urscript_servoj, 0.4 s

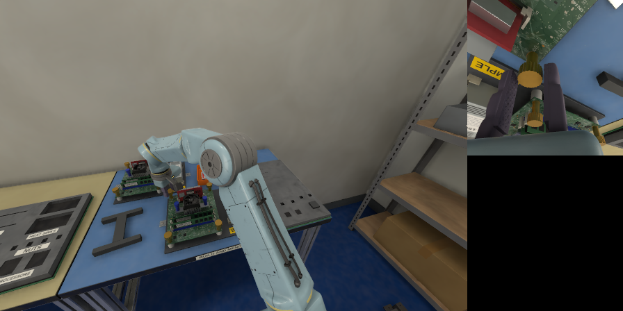R joints -16 36 21 79 -36 79 -34, 565 277 48, 0 0 -100, -77 64 0, 29. Torso joints 386. Camera 26 160 526, 82 -23 -53, -28 -96 0
servoj([-0.2862, 0.6347, 0.3608, 1.3843, -0.6196, 1.3714, -0.5873])
rq_move(153)
set_torso([0.386])

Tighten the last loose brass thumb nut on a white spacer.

servoj([-0.1400, 0.6507, 0.5751, 1.4220, -0.7591, 1.3870, -1.3725])
